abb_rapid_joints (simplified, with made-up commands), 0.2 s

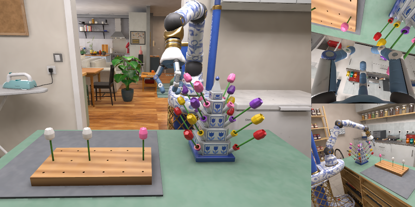R joints 9 25 -19 86 20 48 -107, 613 -196 304, 40 -4 -91, 29 95 8, 45, tips 0 -31 146, 26 15 146, -27 15 147. Torso joints 584. Base. Camera 1288 -275 452, -96 3 -28, 3 100 1
MoveAbsJ [8.9,25.5,-18.5,86.4,20.4,47.8,-106.9], v10, fine, tool0;
g_MoveTo 45.2;
Set_thumb [0.0,-30.7,146.4];
Set_index [26.5,15.4,146.3];
Set_middle [-26.5,15.1,146.7];
Set_torso [584.3];
Set_base [0.0,0.0,0.0];

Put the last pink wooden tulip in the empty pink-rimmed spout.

MoveAbsJ [15.8,29.8,-14.9,87.5,26.7,42.6,-114.8], v300, fine, tool0;
g_MoveTo 45.3;
Set_thumb [0.0,-30.8,146.3];
Set_index [26.6,15.4,146.1];
Set_middle [-26.7,15.0,146.6];
Set_base [0.0,0.1,0.0];
